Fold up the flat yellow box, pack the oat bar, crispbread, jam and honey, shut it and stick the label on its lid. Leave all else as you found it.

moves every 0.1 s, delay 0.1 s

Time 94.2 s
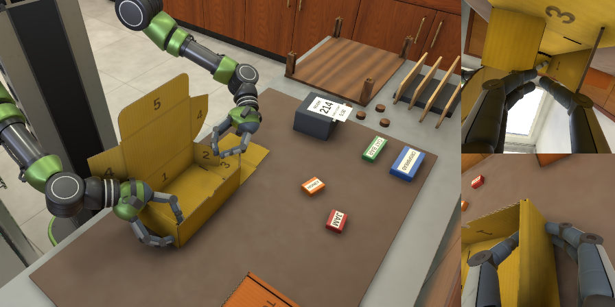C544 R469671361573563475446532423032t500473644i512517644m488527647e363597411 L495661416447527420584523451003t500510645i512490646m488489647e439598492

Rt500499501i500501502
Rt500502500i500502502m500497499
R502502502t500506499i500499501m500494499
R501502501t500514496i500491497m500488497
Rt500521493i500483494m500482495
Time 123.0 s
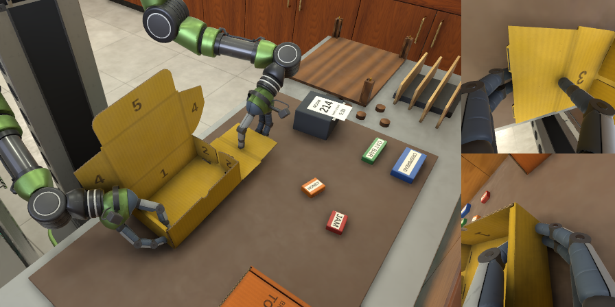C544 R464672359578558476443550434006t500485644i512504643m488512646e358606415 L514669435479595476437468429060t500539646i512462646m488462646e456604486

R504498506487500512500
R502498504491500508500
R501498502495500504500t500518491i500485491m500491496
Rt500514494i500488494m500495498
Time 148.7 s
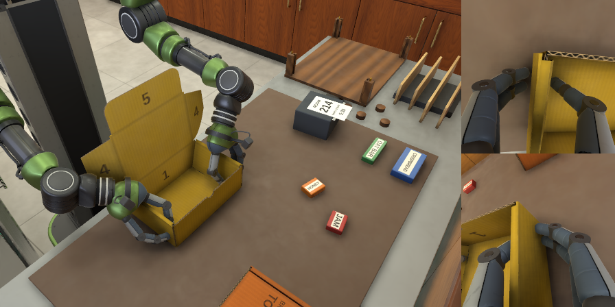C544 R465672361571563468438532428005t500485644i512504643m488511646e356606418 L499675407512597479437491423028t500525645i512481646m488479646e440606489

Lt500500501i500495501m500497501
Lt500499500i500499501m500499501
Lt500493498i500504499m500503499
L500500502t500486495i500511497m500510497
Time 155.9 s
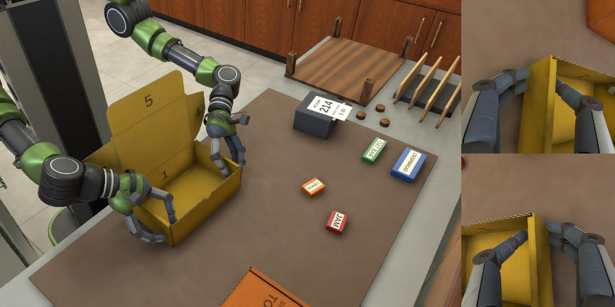C544 R464665362552584482438522425028t500477646i512522646m488523646e361606413 L501667407520579442441462429027t500523645i512479646m488478646e431606496

R498460501498487519500 L497469502528506505500
R504465498489477511500t500498500i500503500m500502500 L497460506524504504500
R512475497481467503500 L508452513516501499500
R519483498477460497500t500498500 L521449521508498495500t500505500i500495500m500495500
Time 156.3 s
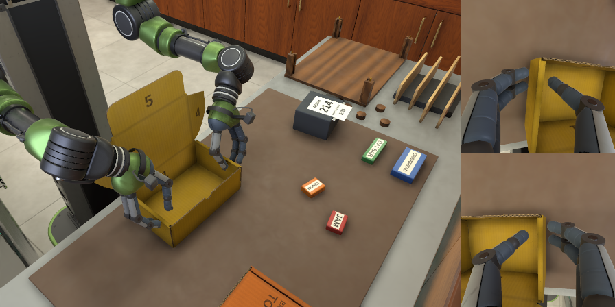C544 R464653362536592485449507414030t500476646i512523646m488523646e368605408 L500657408512594467438481424028t500523645i512478646m488478646e436606493

R523489502476456492500 L535450529500495490500t500513500i500487500m500487500
R525493507478453490500 L544452534496493486500t500515500i500485500m500485500
R524499512480452489500 L548455538494493483500t500511500
R523503516482451489500 L549455539494492482500i500494500
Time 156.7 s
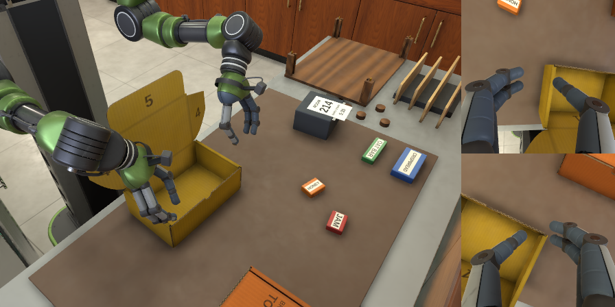C544 R472650362552584484496483401033t500475646i512525646m488525647e374603405 L512641417525592469440489421052t500536646i512466646m488466646e436606493

R522507518483451489500 L548454539494492482500
R521507519483451489500 L545456537495492482500
R519507521484451489500 L531468527496495487500
R516506521486453489500 L516483515
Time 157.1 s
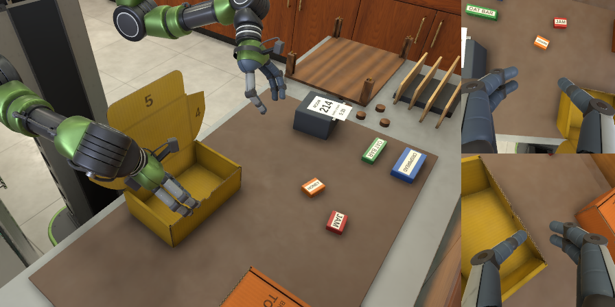C544 R480652368566575502545462419033t500475646i512525646m488525647e380601401 L529626430545582466446495416059t500539645i512463646m488462646e436606493

R511504516491466492500
R505501509495481496500
R501499503 L499499500
hold
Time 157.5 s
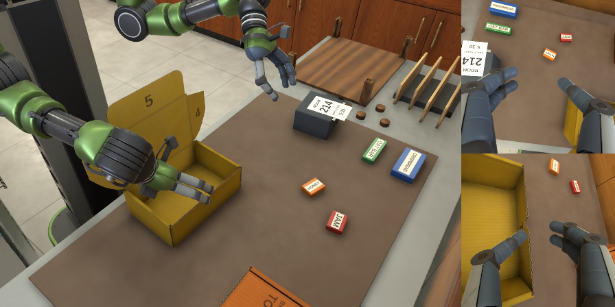C544 R484653374569570519566450444033t500475646i512525646m488525647e385599399 L531623432549580465446496416059t500539645i512463646m488462646e436606493

hold
hold
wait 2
R498499501
R498498502
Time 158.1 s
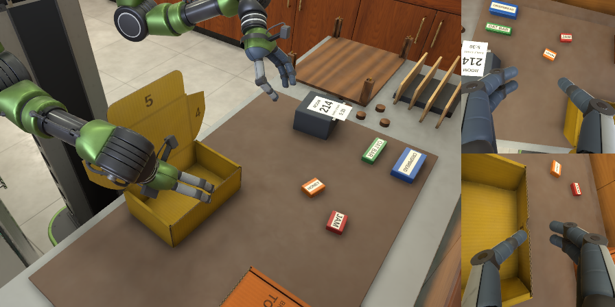C544 R484653374569570519567450445033t500475646i512525646m488525647e385599399 L531623432549580465446496416059t500539645i512463646m488462646e436606493

hold
hold
L499499500
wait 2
R497512501
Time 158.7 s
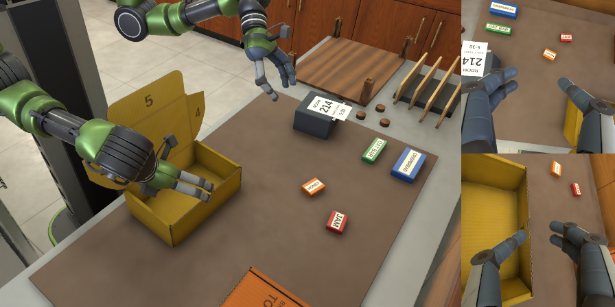C544 R484653374569570519567450445033t500475646i512525646m488525647e384599400 L531623432549580465446496416059t500539645i512463646m488462646e436606493

R496524501500501500500
R495533501
R497532501t500504500i500497500m500496500
R498522500t500505500i500496500m500495500
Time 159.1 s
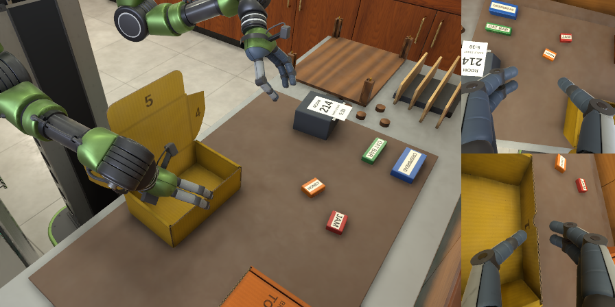C544 R483662374569570519566450444032t500475646i512525646m488524647e384600400 L531623432549580465446496416059t500539645i512463646m488462646e436606493

Rt500505500
R499503500t500505500i500496500m500495500
Rt500505500i500496500m500495500
Rt500505500i500496500m500495500
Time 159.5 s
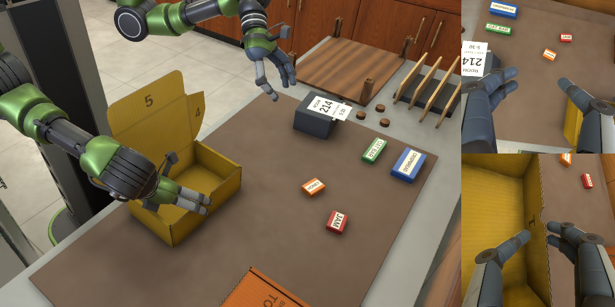C544 R483665374569570519566450444020t500482646i512520646m488518647e385599399 L531623432549580465446496416059t500539645i512463646m488462646e436606493

Rt500505500i500496501m500495500
Rt500505500i500496501m500495500
Rt500505500i500496500m500495500
Rt500505500i500494500m500495500
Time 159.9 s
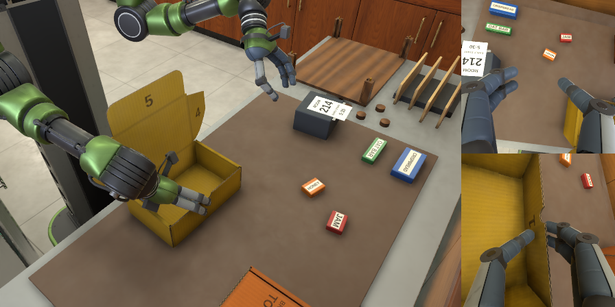C544 R483665374569570519566450444010t500487646i512515647m488512647e385599399 L531623432549580465446496416059t500539645i512463646m488462646e436606493

Rt500505500i500494500m500495500
Rt500505500i500499500m500495500
Rt500500499m500495500
Rt500505498i500494498m500497499
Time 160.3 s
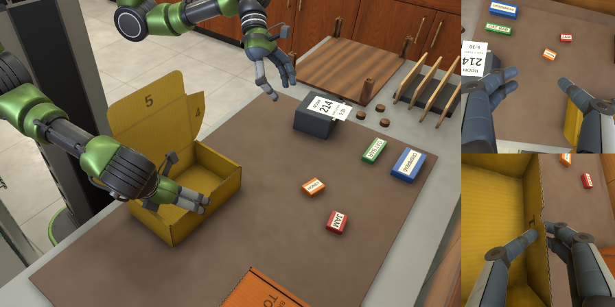C544 R483665374569570519566450444004t500490646i512515648m488507647e385599399 L531623432549580465446496416059t500539645i512463646m488462646e436606493

Rt500514493i500485494m500491495
Rt500522488i500479491m500486492
R498499500500502500500t500523486i500479490m500485491
R492499497500511500500t500521488i500479490m500485492
R485499494500520499500
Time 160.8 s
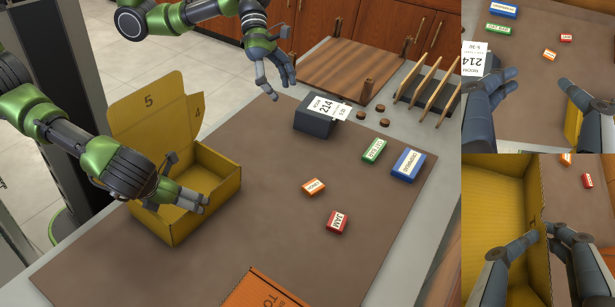C544 R483665374569570518566450443000t500494644i512512647m488506645e384600400 L531623432549580465446496416059t500539645i512463646m488462646e436606493

R478500492500528499500i500479490m500484492
R476499492500531499500
R476499493500532500500
R477499495500532500500i500481491m500482490
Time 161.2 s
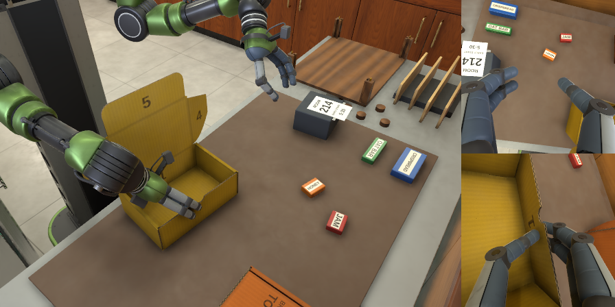C544 R476665371571570497546450426000t500494644i512511646m488507646e372604407 L531623432549580465446496416059t500539645i512463646m488462646e436606493

R477500496500531500500
R477500498499532499500
R477500499499532499500t500519490i500483492m500479489
R478499501499532499500
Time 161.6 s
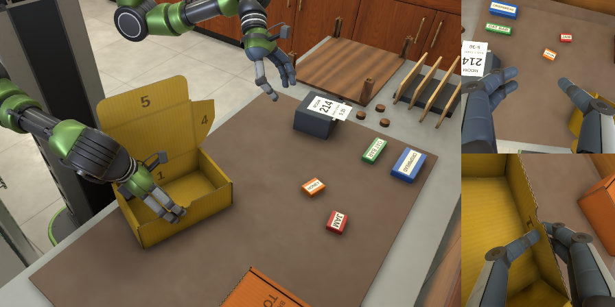C544 R469665369565571471516450415000t500494643i512510646m488509647e361606415 L531623432549580465446496416059t500539645i512463646m488462646e436606493

R478499503500532499500
R479499505500532499500
R480500506500532500500
R481500507500532500500
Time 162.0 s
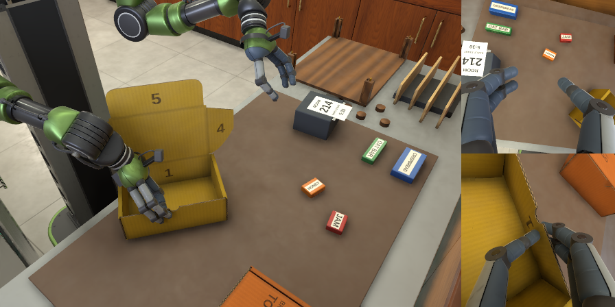C544 R462665369550570450485450415000t500495643i512510646m488509647e353606419 L531623432549580465446496416059t500539645i512463646m488462646e436606493

R483499508500532500500t500518491m500477488
R484499510500532499500
R486499511499532499500
R486500511500532500500
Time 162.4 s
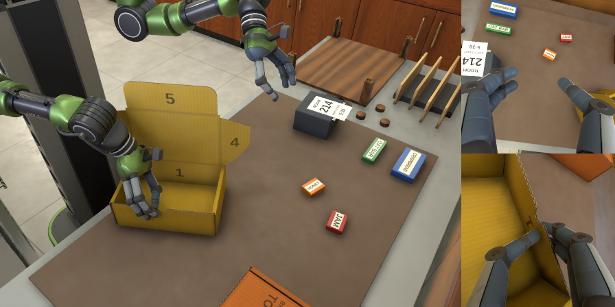C544 R456665371529570435455450426000t500494644i512510646m488509647e350606420 L531623432549580465446496416059t500539645i512463646m488462646e436606493

R488500512500532500500
R489500513500533500500
R491499513500533500500
R492499513500531499500t500513494i500487495m500482491
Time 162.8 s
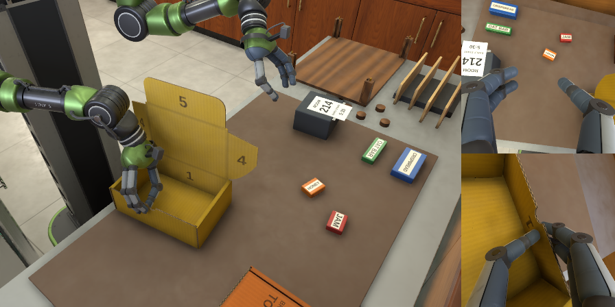C544 R451665375504570429432450447000t500494644i512510646m488509647e353606419 L531623432549580465446496416059t500539645i512463646m488462646e436606493

R494499509500522499500t500505498i500495498m500494497
Rt500499500i500501500m500501500
R497500502500505500500t500498500i500502500m500502500
Rt500497500i500503500m500503500
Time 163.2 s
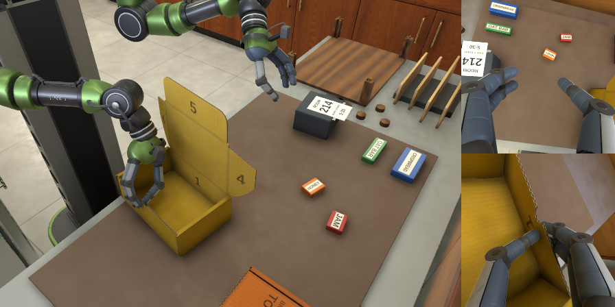C544 R449665378488570430421450464001t500493644i512511647m488511648e357606418 L532623432549580465446496416059t500539645i512463646m488462646e436606493

Rt500496500i500504500m500503500
Rt500486501i500511500m500511499
Ri500509500m500509499
Ri500505500
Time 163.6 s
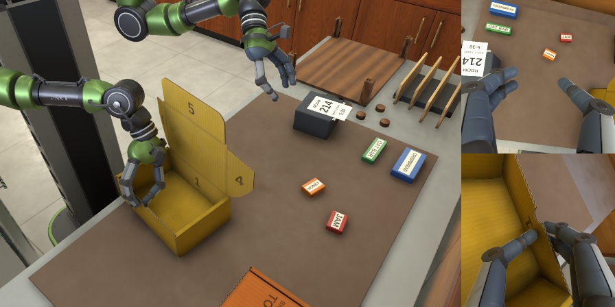C544 R449665378487570430421450465016t500485645i512518647m488517647e357606418 L531623432549580465446496416059t500539645i512463646m488462646e436606493

Rm500502500
R499496500500498500500t500495501i500503500m500504500
R500480499500492502500
R504464496500483504500
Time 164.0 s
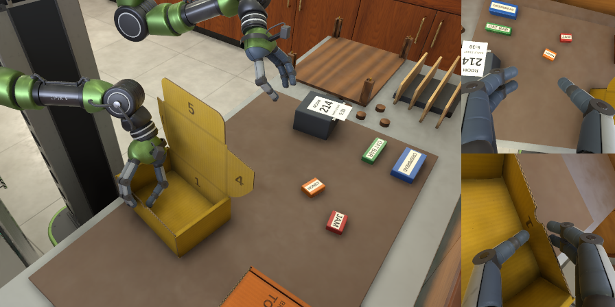C544 R449664378488570430421450464029t500476645i512522647m488523647e356606418 L531623432549580465446496416059t500539645i512463646m488462646e436606493

R516463487502474510500t500499500
R528474478503467517500
R537487471504462521500
R540494470505458522500
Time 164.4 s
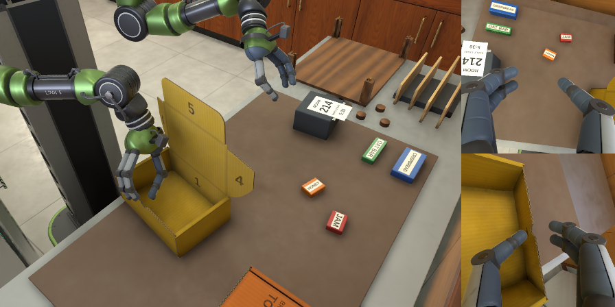C544 R455654373500571429442442442033t500475646i512524647m488525647e363606417 L531623432549580465446496416059t500539645i512463646m488462646e436606493

R536497471506455520500
R531498474506453518500
R526500477506451514500
R523501481506451510500
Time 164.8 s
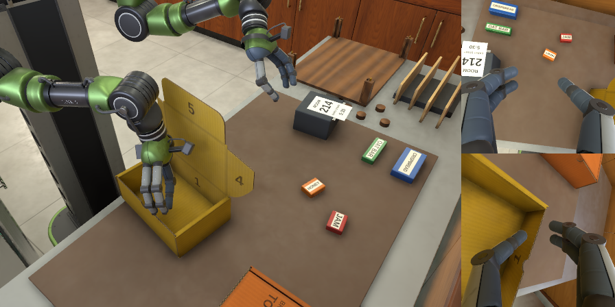C544 R468653364517577438492439421033t500475646i512524647m488525647e376603411 L532624432549580465446496416059t500539645i512463646m488462646e436606493

R521503485507451503500
R520503488510453496500
R518499489514455490500
R516493490516458486500
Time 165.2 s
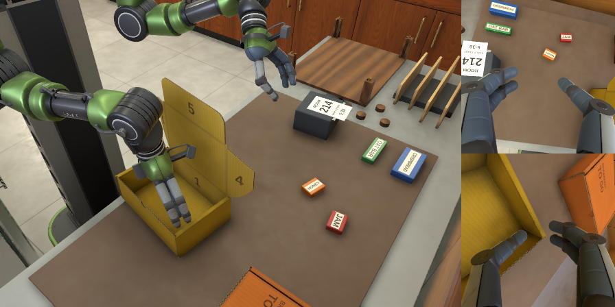C544 R476655359543582462538446425033t500475646i512524647m488525647e382601404 L531623432549580465446496416059t500539645i512463646m488462646e436606493

R510492493513470488500
R505494497
hold
hold
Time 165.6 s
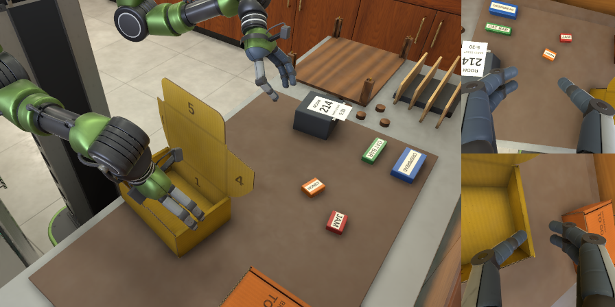C544 R480653357560579490555450433033t500475646i512524647m488525647e384599399 L531623432549580465446496416059t500539645i512463646m488462646e436606493

hold
hold
hold
R501510505500496500500
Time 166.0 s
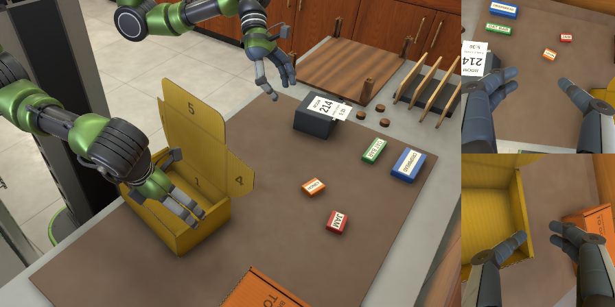C544 R480653358560579490555450433033t500475646i512524647m488525647e384599399 L531623432549580465446496416059t500539645i512463646m488462646e436606493

R502521509500492500500
R502531509
R501533505t500505500i500495500m500496500
R499525502i500494500m500495500
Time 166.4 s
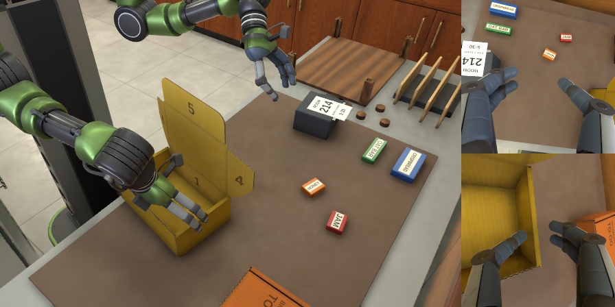C544 R481661360561579495559450437032t500475646i512524647m488524647e385599399 L531623432549580465446496416059t500539645i512463646m488462646e436606493

Rt500505500m500495500
Rt500505500i500494500m500495500
Rt500505500i500494500m500495500
Rt500505500i500494500m500495500
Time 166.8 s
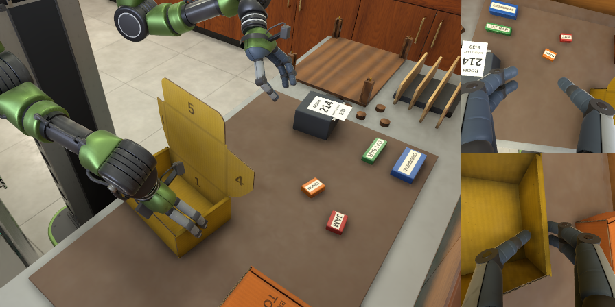C544 R481665360561579495559450437018t500482646i512517647m488518647e386599399 L531623432549580465446496416059t500539645i512463646m488462646e436606493

Rt500505500i500494500m500495500
Rt500505500i500500499m500495500
Rt500500499m500495500
Rt500500499m500495500
